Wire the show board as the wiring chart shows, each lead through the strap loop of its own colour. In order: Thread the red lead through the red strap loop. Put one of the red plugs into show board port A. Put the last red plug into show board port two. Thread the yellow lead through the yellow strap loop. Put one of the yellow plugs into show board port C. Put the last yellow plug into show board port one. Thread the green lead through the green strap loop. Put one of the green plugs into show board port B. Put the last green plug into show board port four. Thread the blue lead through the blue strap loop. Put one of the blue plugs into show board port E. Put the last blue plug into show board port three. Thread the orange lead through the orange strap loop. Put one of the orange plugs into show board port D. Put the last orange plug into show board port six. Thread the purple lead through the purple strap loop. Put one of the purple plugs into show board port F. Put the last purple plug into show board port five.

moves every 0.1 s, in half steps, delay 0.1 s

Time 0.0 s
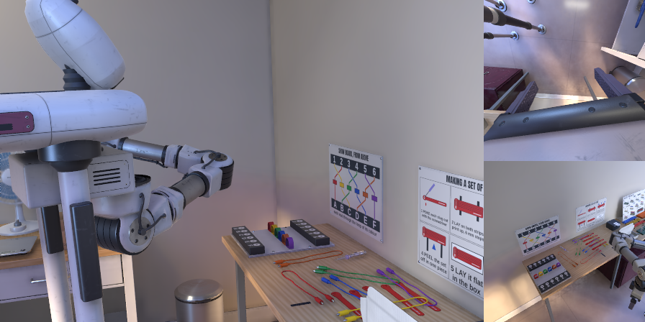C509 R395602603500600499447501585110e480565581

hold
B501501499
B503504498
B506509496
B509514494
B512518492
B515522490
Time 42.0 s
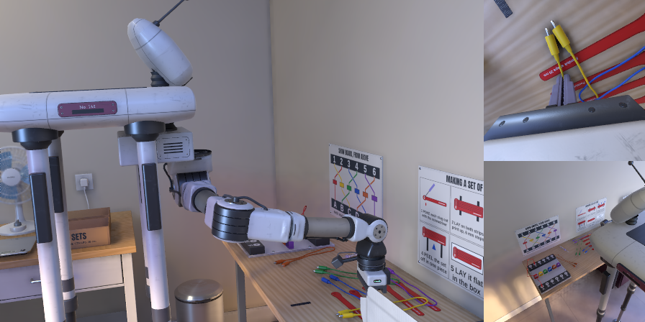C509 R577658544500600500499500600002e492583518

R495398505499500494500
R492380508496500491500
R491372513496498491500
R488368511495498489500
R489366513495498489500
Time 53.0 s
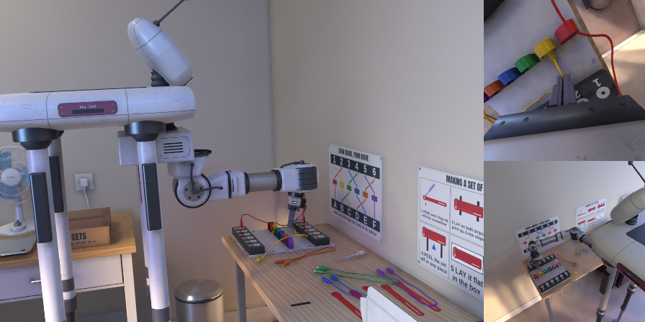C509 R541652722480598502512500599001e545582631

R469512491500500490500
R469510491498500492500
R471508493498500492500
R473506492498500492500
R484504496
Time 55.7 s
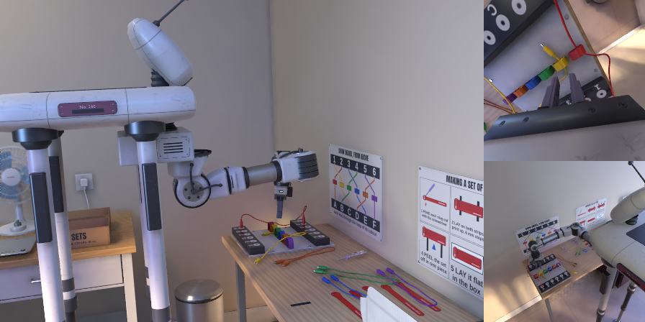C509 R532640720490600501512500599020e545572629

R498498499500518498500
R493494498499536494500
R488488495495564489500
R484484494492588485500
R480486493488602484500
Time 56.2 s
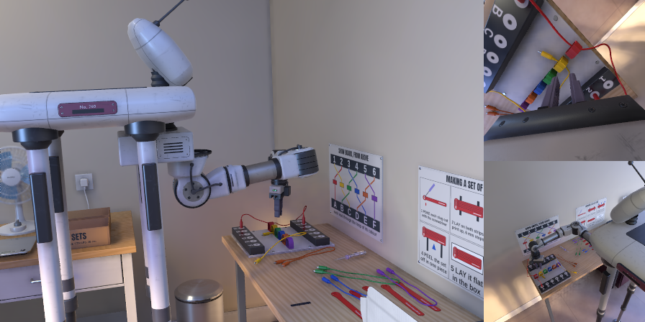C509 R530638719496600501543501590020e545569629

R478492493486610487500
R478500493483612490500
R480504493482614492500
R480508493478612495500
R478508493479612499500
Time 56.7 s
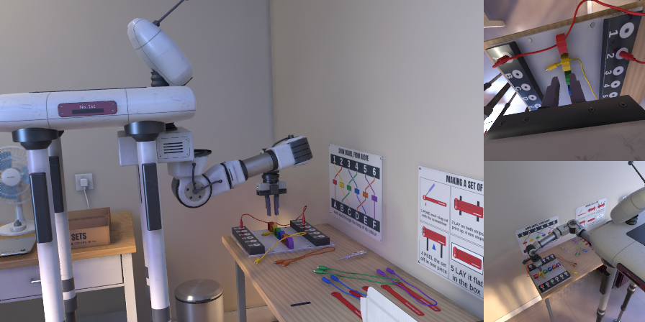C509 R525637717502599489596501527020e541562636

R478510493478612503500
R480512493479612507500
R480524495482604511500
R484536494486592512500
R488540495492570508500
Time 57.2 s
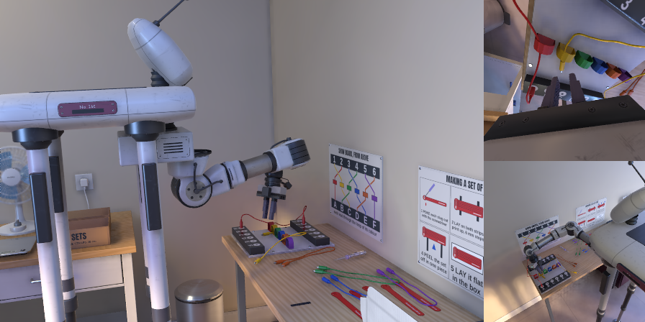C509 R519641716479595478572500431020e540564641

R493532498495546505500
R496518499499522502500
hold
hold
hold
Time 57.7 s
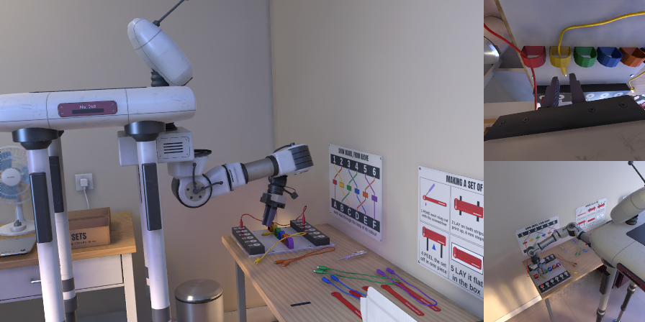C509 R518647715470594483549500413020e542568638

R500522500501500498500
R502540501504500493500
R502548501
R502538501503500495500
R502524500
R500508500
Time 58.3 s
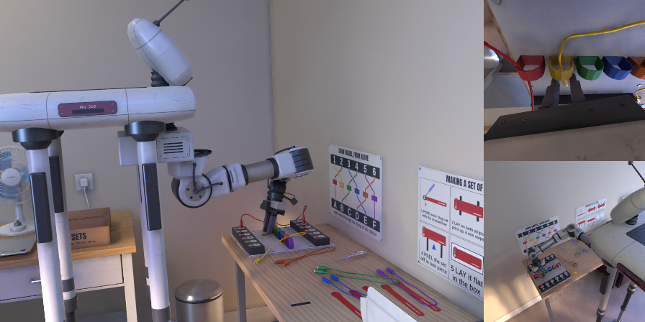C509 R519655715474595485549500413020e542571638

hold
hold
R500500500500500500480
hold
hold
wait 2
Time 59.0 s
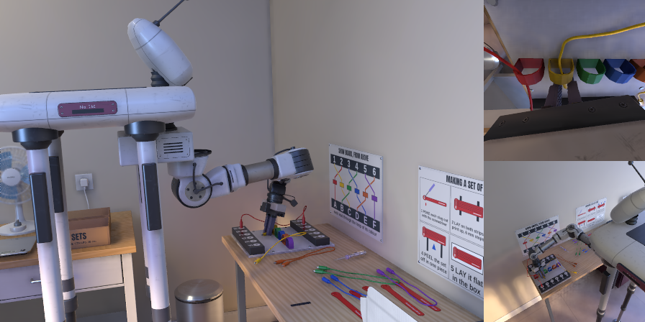C509 R519656715474595485549500413011e542572638

hold
R495494497503500495500
R490484492507500488500
R483470488515502478500
R478460485518502467500e494418475
R473454482524504457500e484400477
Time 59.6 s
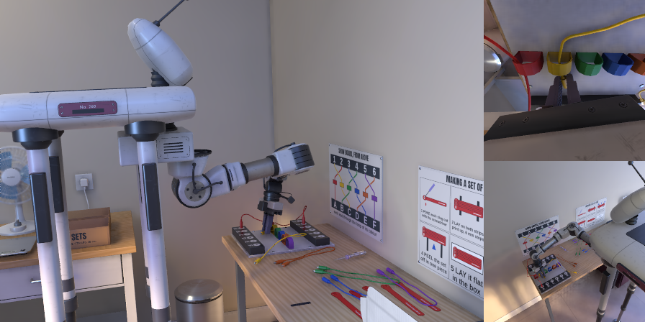C509 R517653714482598490549500413011e542566636

R472452478529504450500e482414478
R471448474531506443500e489448480
R471446474533506436500e493482498
R471450476534506432500e496512524
R472462478535506427500e486530561
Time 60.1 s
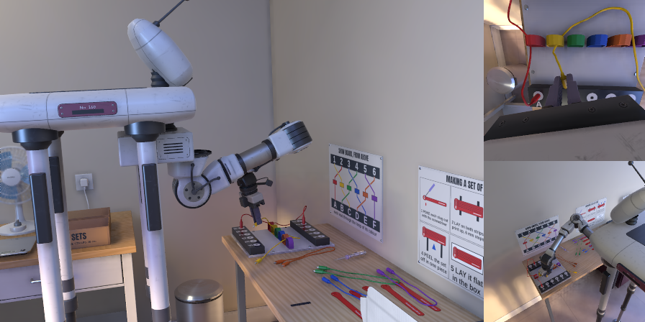C509 R510641708527595513546500411011e539549631

R472480478536508429500e464526596
R472496480533508434500e443520619
R475508484528506439500e425518628
R478516485524506447500e420532623
R482520486519504454500e418534607
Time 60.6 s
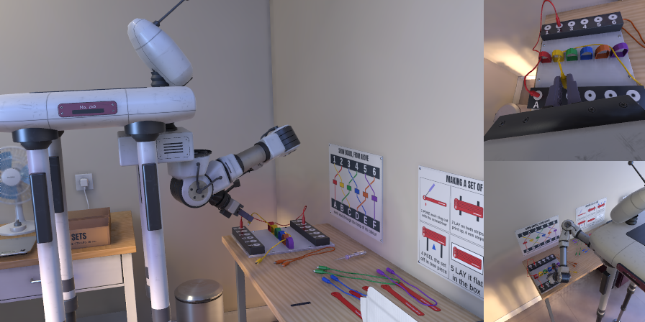C509 R503636703574558534541500409011e530555652

R487518489516504463500e412512592
R492512492510504473500e419494570
Re450490537
R500502498
hold
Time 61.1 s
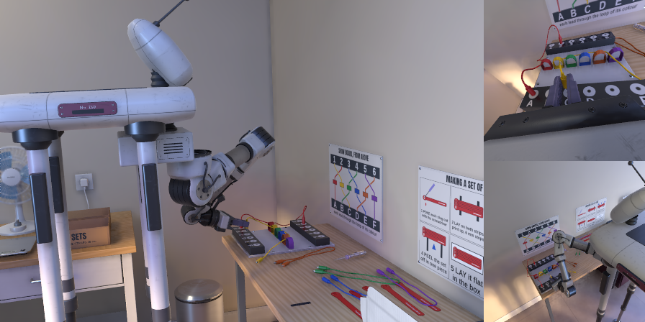C509 R500639701587532538540501408011e512557672

hold
hold
hold
hold
hold
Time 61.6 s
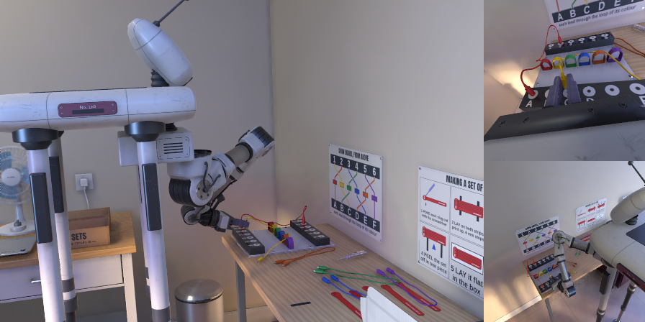C509 R500640701587531537539500408011e512557672

hold
hold
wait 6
R500508500501500498500e488504509
R500516500503500495500e480508517
R500520500e478514518
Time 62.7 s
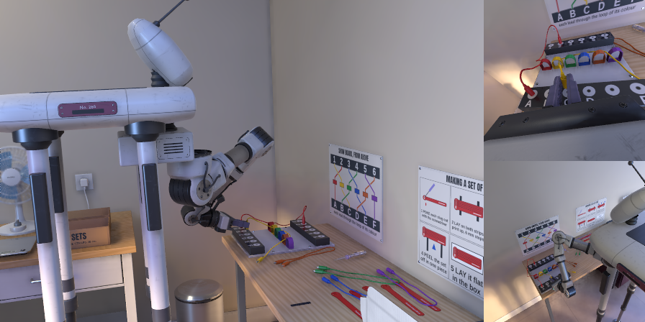C509 R500641701588530537539500408011e511557673

R500520500
R500522498
R500524500
R500526500
R500528500
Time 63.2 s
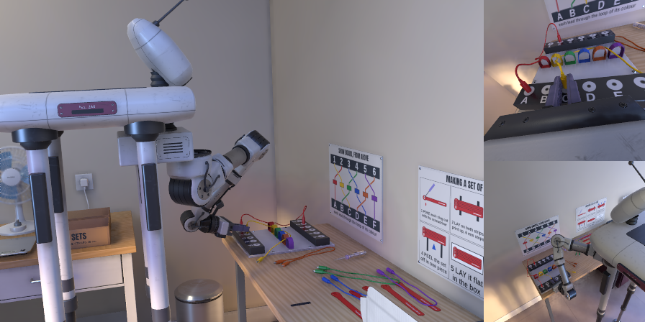C509 R500644701589527538539500408011e508561676

R500522500
hold
hold
hold
R502514500
R502508500
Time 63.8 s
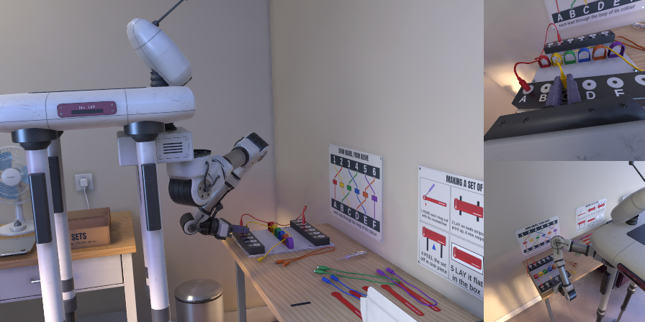C509 R500645701589525538539501408011e508563677

R502504500
R502498500
hold
R500498500498500500500
hold
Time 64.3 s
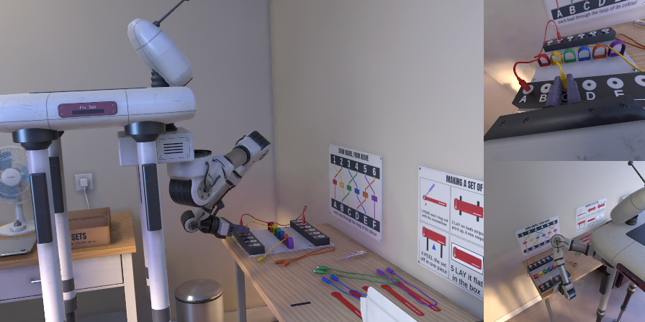C509 R500645701588529538539500408011e509561676

hold
R500498500502500500510
hold
hold
R500498500500500498500
hold
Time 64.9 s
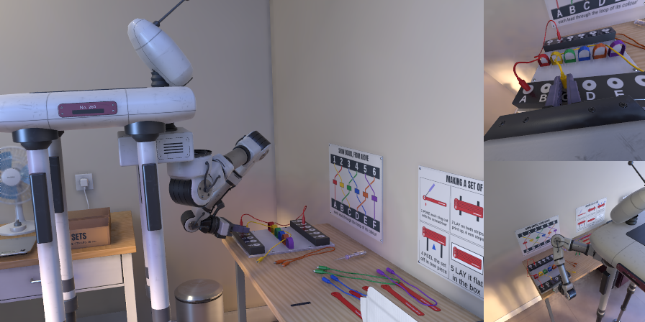C509 R500645701588529538539500408011e509561676

hold
R490498494e485492508
R472492486e464482519
R458480482497500505500e462468514
R456464482493500514500e488452493
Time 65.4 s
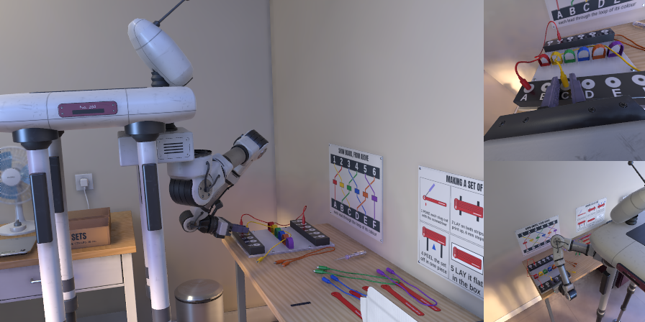C509 R498644700588528538539500408021e506559677

R470450489488500528500
R490438500483500537500e570420418
R510448522479494547500e612446381
R529466550474486552500e640494358
R545488565471478557500e647546346
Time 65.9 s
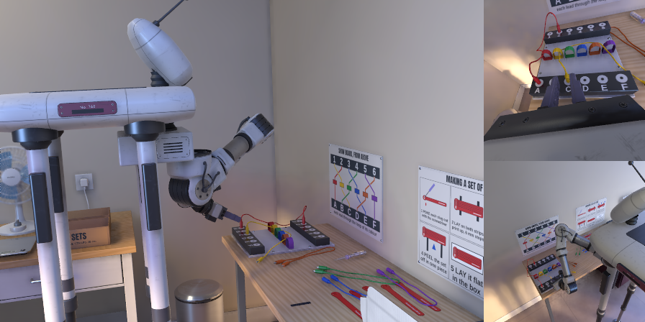C509 R491633698580549534539499408021e515545664

R554504559467472558500e626570351
R554516517464468561500
R544522462458464562500
R532522414455466559500
R521520387457468552500
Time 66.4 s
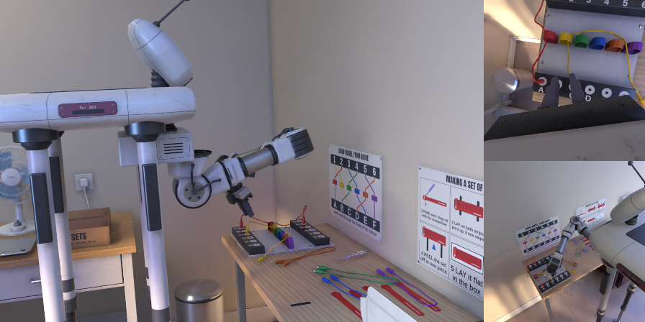C509 R503634705533592523561498421021e543556627

R514518377458472546500
R510518374458474539500
R510520374457476535500e504514427
R510522376454476532500
R514526383456478530500
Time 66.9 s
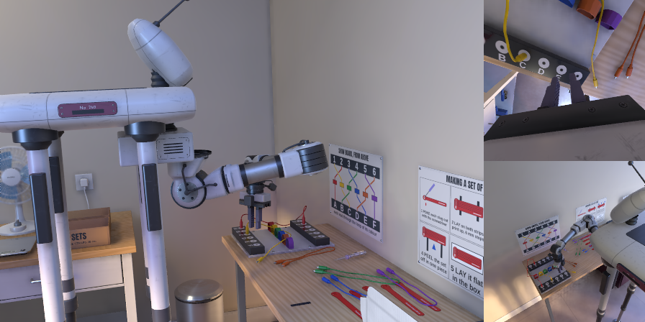C509 R506637679495600495577500437021e548562600

R515536395459478525500
R515542418466482519500
R514540447474488513500
R510528473483494506500
R505514488492496502500
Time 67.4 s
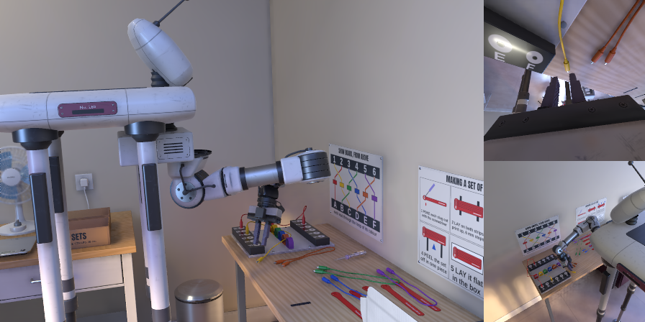C509 R509646653477588459588501452021e548568594

hold
hold
hold
R500514498500504500500
R497528495502506500500
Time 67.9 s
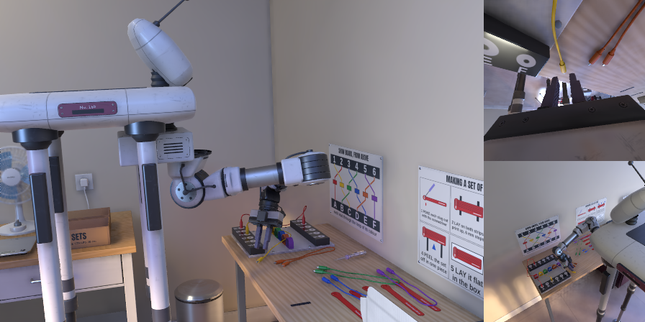C509 R510648651477587456588500453021e548569595

R496538493502508500500
R496538493502506500500
R499534496502504500500
R500526498
R500514500
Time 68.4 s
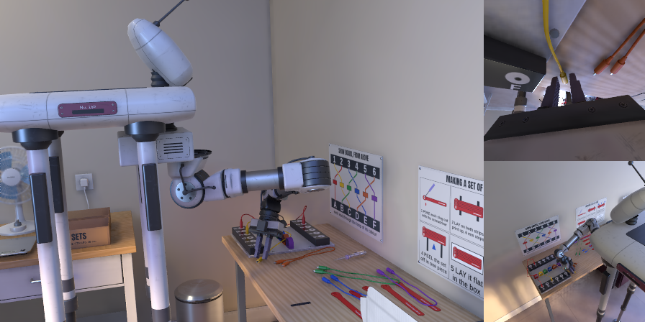C509 R509657650475587458586500449021e549573593

hold
hold
R500504500500500500479
hold
hold
hold
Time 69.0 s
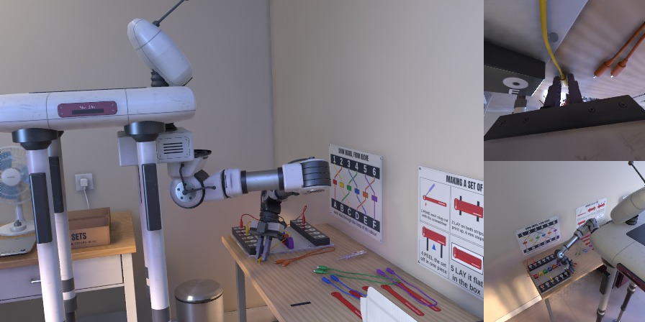C509 R510658650476588458586500449012e549574594

hold
hold
R498492500502502500500
R498470500505504497500
R509444512511506493500
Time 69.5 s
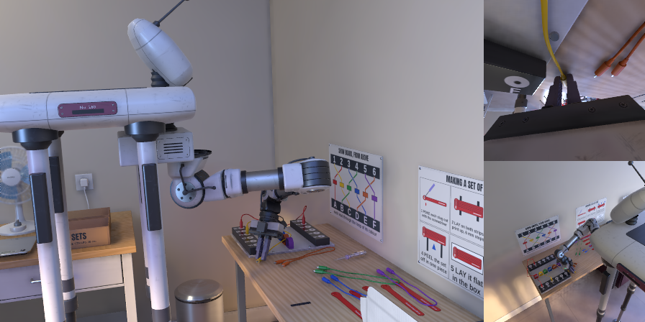C509 R509657650475588459586500448011e549574593

R525424535516508490500
R543424564518508489500e495464497
R557436589519508487500
R565446601517508487500
R568450607517508487500
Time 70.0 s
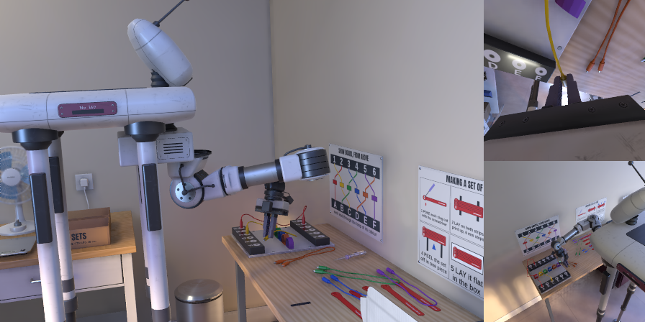C509 R519640664482595474582500443011e548565592

R568450607519508487500
R568450607519510487500
R570450606519510487500
R570450606517508485500
R570452606516508483500
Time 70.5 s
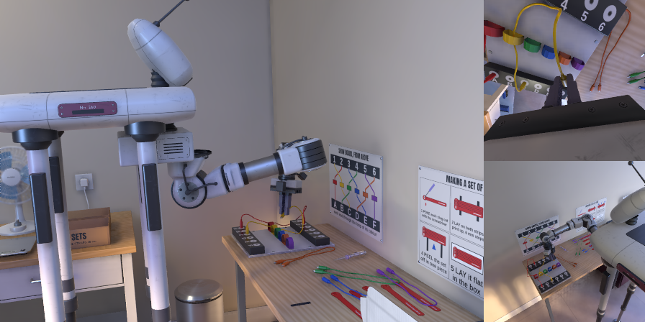C509 R536627690491599489577501436011e547560605

R566452607518510483500
R561460611524514480500
R551468615530520472500
R538484618536526462500
R521498618541534451500
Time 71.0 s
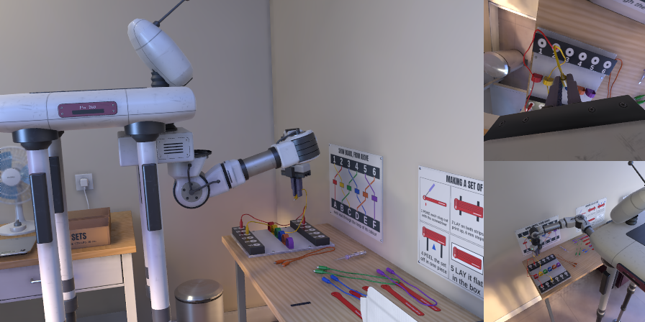C509 R551617717509599508569500427011e544556621

R510520607543536442500e479484555
R503536586544536435500e477494564
R501552555540530438500
R502560524535520442500
R502564501527512452500
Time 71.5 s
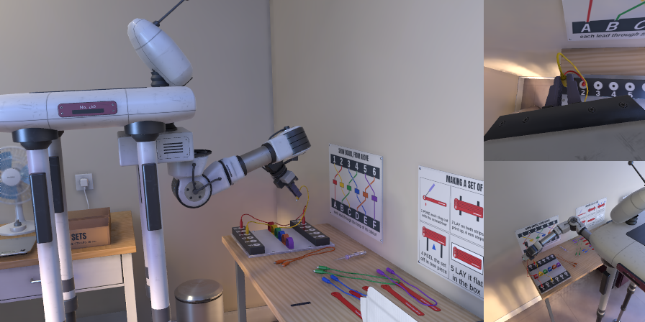C509 R554624738560575529545499411011e539554636

R500566494521508460500
R500560494514508472500
R499552496508506482500
R500536498504502491500
R500518498503500495500
